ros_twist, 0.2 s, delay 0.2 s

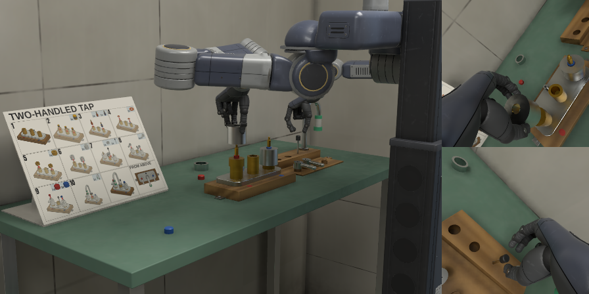R 483 -357 121, 0 0 -100, 98 19 0, 28, tips 15 25 125, 24 68 126, 6 68 125, -10 40 66, -21 39 59. L 397 82 194, 0 0 -100, -91 41 0, 48, tips 16 -14 124, 24 -77 125, 7 -77 125, -11 -43 56, -22 -42 51. Base. Camera -678 1372 487, 65 -74 -20, -75 -66 0

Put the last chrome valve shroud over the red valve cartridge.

right_twist: {linear: {x: 0.000, y: 0.000, z: 0.000}, angular: {x: 0.00, y: 0.00, z: 0.00}}
right_gripper: {position: 0.029}
right_thumb: {thumb_x: 0.000, thumb_y: 0.000, thumb_z: 0.000}
right_index: {index_x: 0.000, index_y: 0.000, index_z: 0.000}
right_middle: {middle_x: 0.000, middle_y: 0.000, middle_z: 0.000}
right_ring: {ring_x: 0.000, ring_y: 0.000, ring_z: 0.000}
right_little: {little_x: 0.000, little_y: 0.000, little_z: 0.000}
left_twist: {linear: {x: 0.003, y: -0.001, z: -0.087}, angular: {x: 0.00, y: 0.00, z: 0.00}}
left_gripper: {position: 0.033}
left_thumb: {thumb_x: 0.000, thumb_y: 0.000, thumb_z: 0.000}
left_index: {index_x: 0.000, index_y: 0.000, index_z: 0.000}
left_middle: {middle_x: 0.000, middle_y: 0.000, middle_z: 0.000}
left_ring: {ring_x: 0.000, ring_y: 0.000, ring_z: 0.000}
left_little: {little_x: 0.000, little_y: 0.000, little_z: 0.000}
cmd_vel: {linear: {x: 0.000, y: 0.000}, angular: {z: 0.00}}
